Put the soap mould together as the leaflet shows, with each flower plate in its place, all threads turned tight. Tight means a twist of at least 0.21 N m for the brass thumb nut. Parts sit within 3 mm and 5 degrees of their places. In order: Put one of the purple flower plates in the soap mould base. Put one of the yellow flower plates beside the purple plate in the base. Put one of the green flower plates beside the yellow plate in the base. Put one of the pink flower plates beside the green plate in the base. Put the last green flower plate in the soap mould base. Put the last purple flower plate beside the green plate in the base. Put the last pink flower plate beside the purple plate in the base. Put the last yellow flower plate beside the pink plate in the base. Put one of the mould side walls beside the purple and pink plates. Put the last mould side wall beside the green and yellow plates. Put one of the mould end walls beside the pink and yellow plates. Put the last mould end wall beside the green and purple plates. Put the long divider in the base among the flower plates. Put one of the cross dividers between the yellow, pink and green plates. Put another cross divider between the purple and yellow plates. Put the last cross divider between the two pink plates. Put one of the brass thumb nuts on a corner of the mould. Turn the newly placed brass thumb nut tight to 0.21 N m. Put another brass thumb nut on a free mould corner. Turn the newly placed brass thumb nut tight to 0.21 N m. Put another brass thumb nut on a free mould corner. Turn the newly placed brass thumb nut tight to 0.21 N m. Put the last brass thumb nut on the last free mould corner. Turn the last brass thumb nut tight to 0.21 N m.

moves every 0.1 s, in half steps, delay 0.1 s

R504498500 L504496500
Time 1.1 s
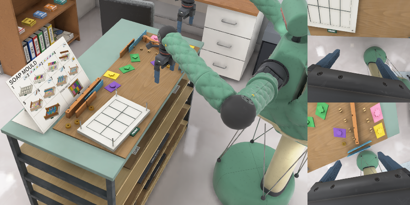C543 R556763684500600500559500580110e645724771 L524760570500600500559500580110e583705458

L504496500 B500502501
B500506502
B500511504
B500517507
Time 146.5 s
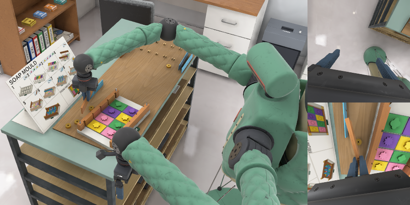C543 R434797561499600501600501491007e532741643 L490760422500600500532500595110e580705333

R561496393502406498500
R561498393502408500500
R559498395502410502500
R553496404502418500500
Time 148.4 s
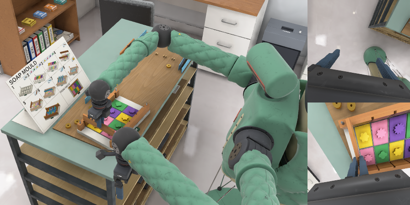C543 R453799524496600503553500585007e524742629 L489760422500600500532500595110e580705333

R502498500502500502500
hold
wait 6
R502498500
hold
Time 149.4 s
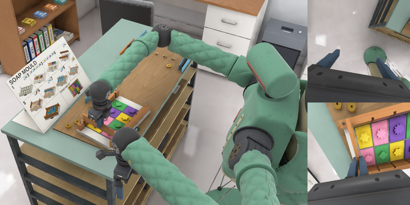C543 R453799524495600504553499585007e523742629 L489760422500600500532500595110e580705333

R502500500500498500500
R502500500
R502502502
R502502502
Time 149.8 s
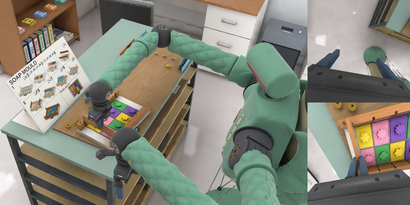C543 R453800523495600504552499585007e523742629 L489760422500600500532500595110e580705333

R504502502
R504502500
R504500500498500500500
R504500498
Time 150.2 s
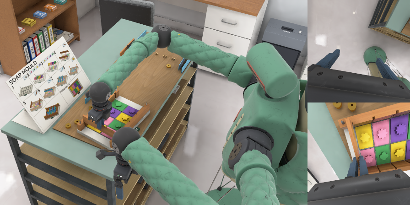C543 R453801524495600504552499585007e523743629 L489760422500600500532500595110e580705333

R504498500498500498500
R504500500498500496500
R502500502
R502502502498500498500
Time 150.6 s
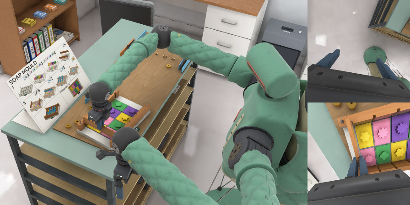C543 R453801523497600502552500585007e523744629 L489760422500600500532500595110e580705333

R502504502
R502508502
R502508502
R502508500
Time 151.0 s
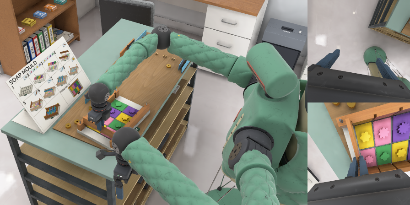C543 R453803523498600502552500585007e523745629 L489760422500600500532500595110e580705333

R502508500
R502508500
R502506502
R502506502
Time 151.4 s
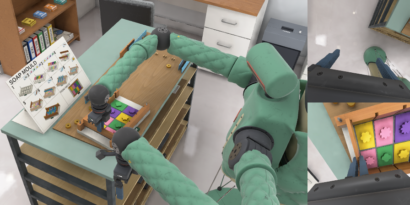C543 R453806523498600502552500585007e523746629 L489760422500600500532500595110e580705333

R502508502
R502508500
R502506500
R502506500
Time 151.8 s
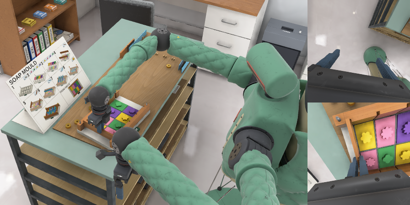C543 R453808523498600502552500585007e523747629 L489760422500600500532500595110e580705333

R502508500
R504508500
R502508502
R502506502e494502490
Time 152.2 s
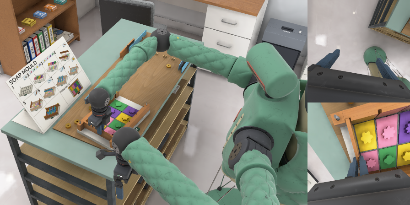C543 R453810523498600502552500585007e523748629 L489760422500600500532500595110e580705333

Re494502490
hold
hold
R502498502
hold
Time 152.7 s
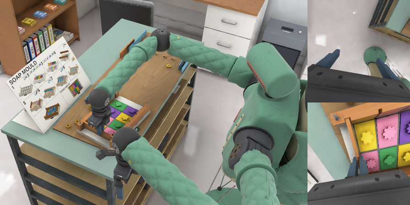C543 R453810523498600502552500585007e523748629 L489760422500600500532500595110e580705333

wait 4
R502496500
hold
R504496500500500500510
R504496502500500500509
hold
hold
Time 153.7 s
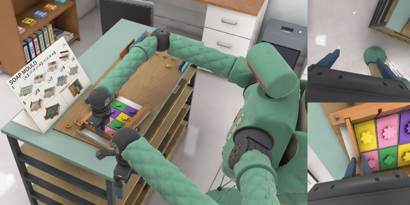C543 R453810523498600502552499585017e523748629 L489760422500600500532500595110e580705333

R502498500
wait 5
R502488502
R502478502
R504458502
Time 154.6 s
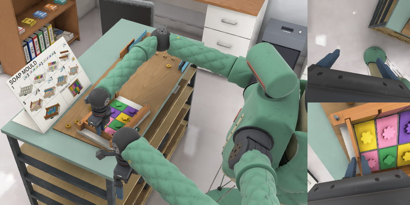C543 R453809523498600502552500585016e523748629 L489760422500600500532500595110e580705333

R504446506500500500506
R505452530500506500500
R507472558500514500500
R512488595498522500500
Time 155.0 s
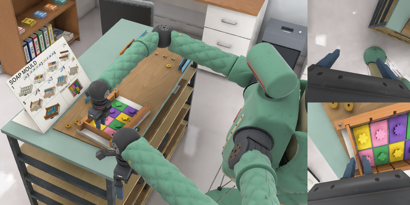C543 R453801527498600502555499584022e524743631 L489760422500600500532500595110e580705333

R514494621498528500500
R516498639500534500500
R516498639500534500500e560504583
R516496637500532500500e562498577
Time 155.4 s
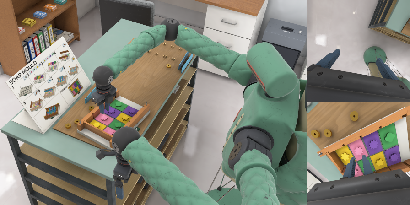C543 R456800552498600502571500571022e535744648 L490760422500600500532500595110e580705333

R516496639500534500500
R516498637500534498500
R516498639500532498500
R516498639500532500500
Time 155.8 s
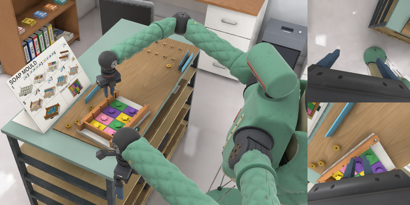C543 R459800580499600501586500552022e549744665 L490760422500600500532500595110e580705333

R516498639500532500500e567506557
R515498641500534500500e566502551
R514496637500534500500
R514498637500532500500
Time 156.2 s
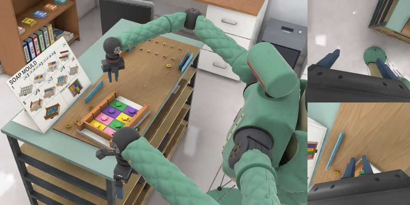C543 R461800609500600501595500530022e565745678 L490760422500600500532500595110e580705333

R516498637500532500500
R516496639500534500500
R516496639500534500500e551506528
R516498639500532500500e547504524
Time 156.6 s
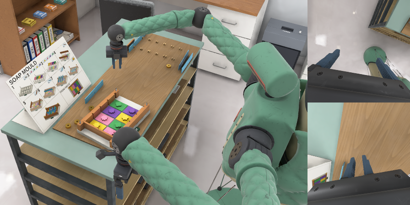C543 R464800638500600501600500506022e579747687 L489760422500600500532500595110e580705333

R516498637500532500500e539506520
R515498641500534500500e537508518
R514496637500532502500e527504513
R515498641500534502500
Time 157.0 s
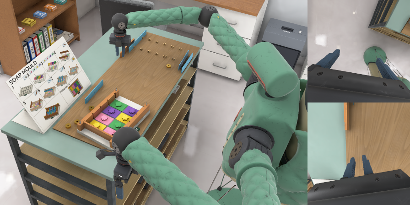C543 R467800666500600500599500483022e589747692 L489760422500600500532500595110e580705333

R516498635500532500500
R514498621500528500500
R510500595502522500500
R507510560502514500500
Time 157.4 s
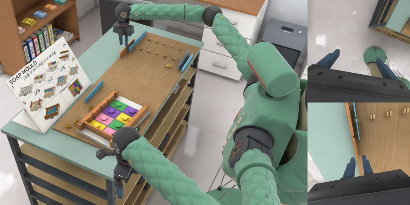C543 R469800693500600499593500462022e596749695 L490760422500600500532500595110e580705333

R505520526502506500500
R502524508
R502522500
R502512498500500502500
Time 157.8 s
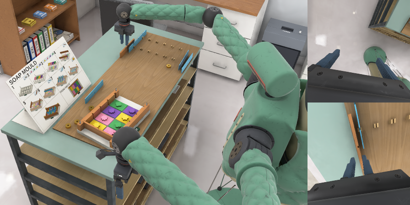C543 R470805698500600500591500458022e596751695 L489760422500600500532500595110e580705333

hold
R502498500
hold
hold
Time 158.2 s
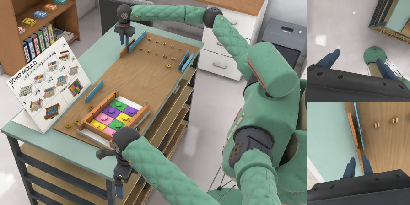C543 R470806698499600500591500458022e597752695 L490760422500600500532500595110e580705333

hold
R500496498
hold
hold
hold
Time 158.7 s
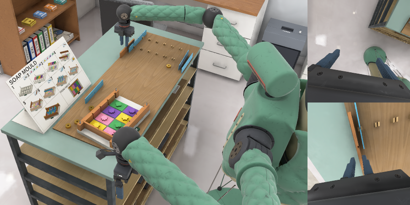C543 R469806698500600500591500458022e597752695 L489760422500600500532500595110e580705333

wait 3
R504502498
R506506498
R508518500
R506528500
R504536498e488512497
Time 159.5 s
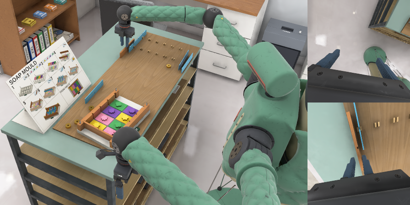C543 R470808698499600500591501458022e597752696 L489760422500600500532500595110e580705333

R500534498e484508495
R502524500
R502514500
hold
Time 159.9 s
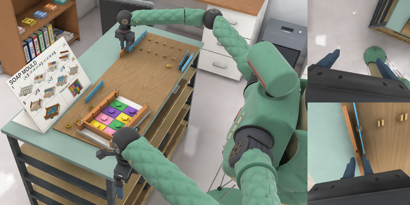C543 R470816698500600500591500458022e597754696 L490760422500600500532500595110e580706333

hold
R504498500500502500500
hold
R502498500500500500500
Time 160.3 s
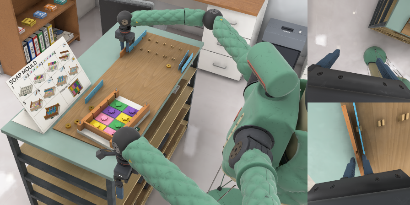C543 R470816698500600500591500458022e597754696 L490760422500600500532500595110e580705333

R500496498500500500478
hold
R502496500
hold
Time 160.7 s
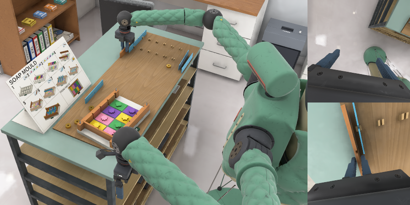C543 R470816698500600500590500457008e597754696 L489760422500600500532500595110e580705333

hold
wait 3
R502490500
R502480500
R502454500
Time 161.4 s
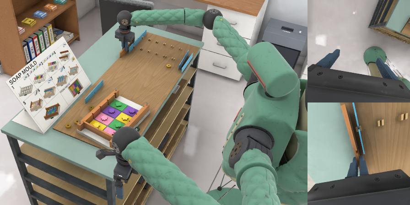C543 R470815698500600500590500457007e597754696 L489760422500600500532500595110e580705333

R502430498
R502412492500502500500
R503412480500506500500
R504424450500520500500
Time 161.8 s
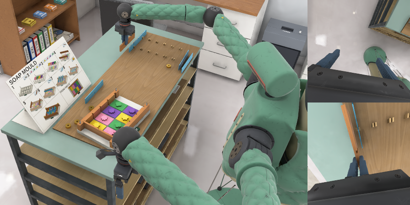C543 R470801697500600500590500456007e597750696 L490760422500600500532500595110e580705333

R508452420500534498500e488480493
R507476390502546498500e482482491
R508488374502552498500e476486489
R508498366500554500500e474494489
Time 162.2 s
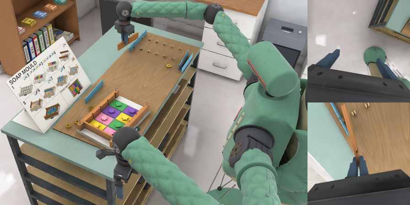C543 R471793679500600501576501435007e597745695 L490760422500600500532500595110e580705333

R508496366498554500500e469492487
R508498366498556500500
R508498364500556498500
R510498366500556498500
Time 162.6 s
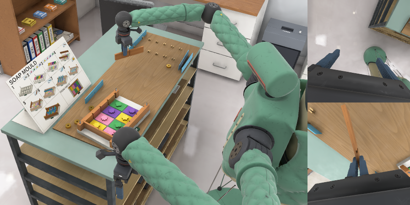C543 R472793652501600501545501411007e593743693 L489760422500600500532500595110e580705333

R508496366498556498500e447488474
R508496368498556500500e447482472
R510496370500554500500
R510498366500556498500
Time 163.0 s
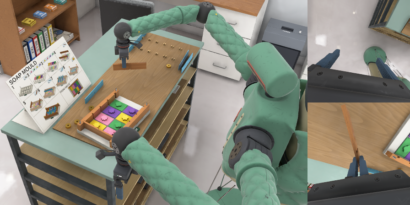C543 R474792623502600500507500400007e583740688 L489760422500600500532500595110e580705333

R508498370498554498500
R508498368498556500500e432486455
R508498374498554500500e434482453
R509496392498546500500
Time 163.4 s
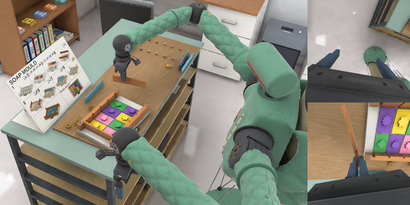C543 R475793596503600499468500405007e571737680 L489760422500600500532500595110e580705333

R508500412498536498500
R506514452498522500500
R503528478
R502530498
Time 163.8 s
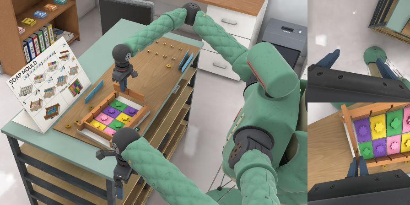C543 R476795581503600498448500415007e562734673 L489760422500600500532500595110e580705333

R502524500500500500500
R502512502
hold
hold
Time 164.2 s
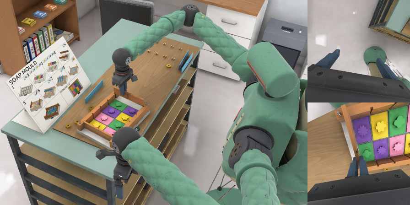C543 R476799580503600498448500415007e561737673 L489760422500600500532500595110e580705333

hold
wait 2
R504496502
R504496504
hold
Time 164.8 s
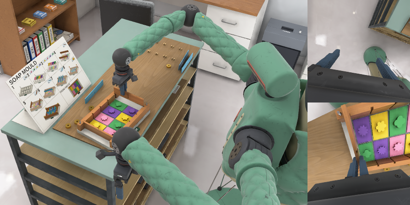C543 R476799580503600498448500415007e561737673 L489760422500600500532500595110e580705333

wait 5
R504498500
R504500502
R504502502
R504502502
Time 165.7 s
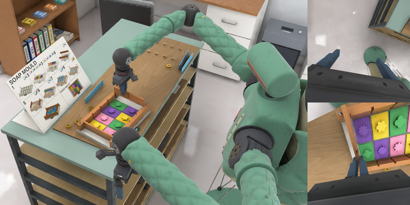C543 R476799581503600498448500415007e561737674 L489760422500600500532500595110e580705333

R504502500
R504504500
R504504500
R502504502
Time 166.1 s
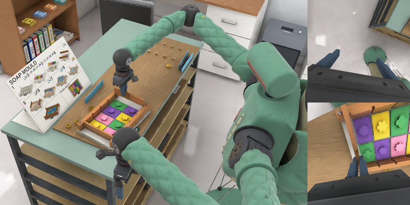C543 R476801581503600498448500415007e561738674 L489760422500600500532500595110e580705333

hold
R500500502
R500498502502500502500
R502500502
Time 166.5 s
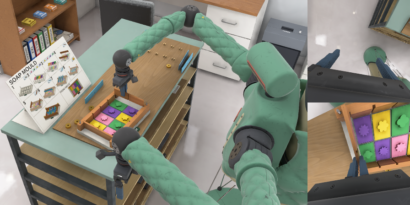C543 R476802581503600498448500415007e561738674 L489760422500600500532500595110e580705333

R504500500502500504500
R504500500502500504500
R502502502
R502504502
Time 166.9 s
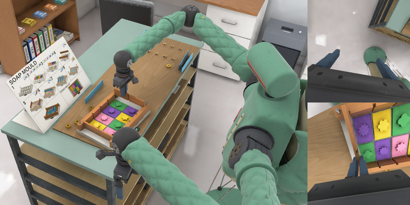C543 R476802581501600500448500415007e561738674 L489760422500600500532500595110e580705333

R504508500
R504508500
R502508502
R502508502500500502500e492502494
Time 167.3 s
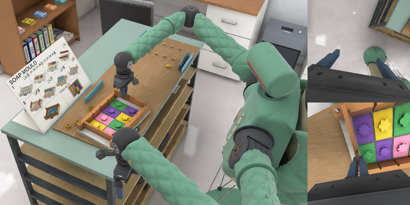C543 R476804581501600500448500415007e561739674 L489760422500600500532500595110e580705333

R502508502
R504508500
R504508502
R502508502
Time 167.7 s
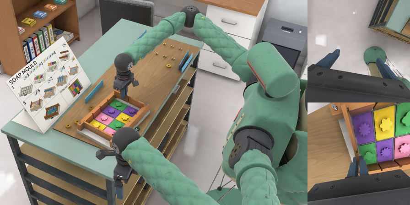C543 R476806581500600500448500415007e561739674 L489760422500600500532500595110e580705333

R502508502
R502508502
R504506500
R504508500
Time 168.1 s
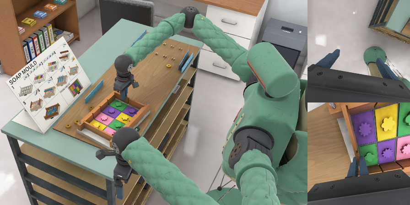C543 R476809581500600500448500415007e561740674 L489760422500600500532500595110e580705333

R502508500
R502508502
R502506502
hold
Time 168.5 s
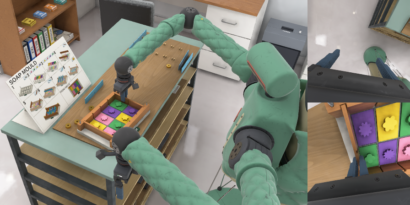C543 R476811581500600500448500415007e561741674 L489760422500600500532500595110e580705333

hold
R502498500
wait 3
R504498502500500500510
R504498502500500500509
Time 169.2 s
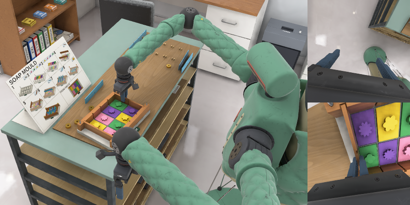C543 R476811581500600500448500415007e561741674 L489760422500600500532500595110e580705333

hold
hold
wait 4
R502488500
R502478500
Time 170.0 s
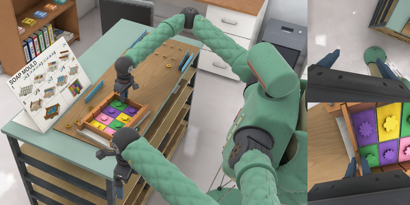C543 R477811581500600500448500415016e561742674 L489760422500600500532500595110e580705333

R502456502
R504442508500498500500
R505448532500490500500
R509472562500480500500
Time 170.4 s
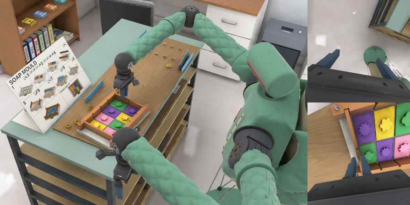C543 R477804582500600500448500414016e562738674 L489760422500600500532500595110e580705333

R511490599500470500500e554512541
R514494629500460500500e572512549
R516496639500456500500
R515498641500454500500
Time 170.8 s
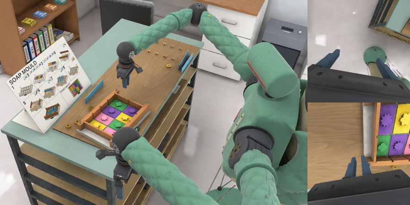C543 R478800600500600500467500406016e574739683 L489760422500600500532500595110e580705333

R516498639500454500500
R515498641502454500500e567516533
R516498639502456500500e565510529
R515498641500456500500
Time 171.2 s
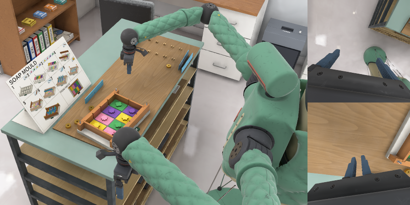C543 R481800629500600500499500400016e591743692 L490760422500600500532500595110e580705333

R516498639500456500500
R515498641500454500500
R515498641502454500500e541510514
R513498641502454500500e534506510
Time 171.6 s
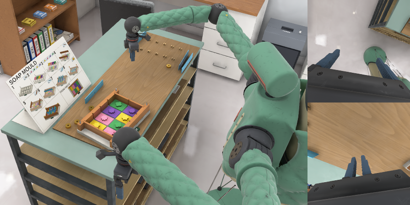C543 R484800658500600499531499405016e604747697 L489760422500600500532500595110e580705333

R513496643502454502500e532510509
R516498639500454500500e524512507
R516498637500454500500e514508505
R516498639500454500500e506510502
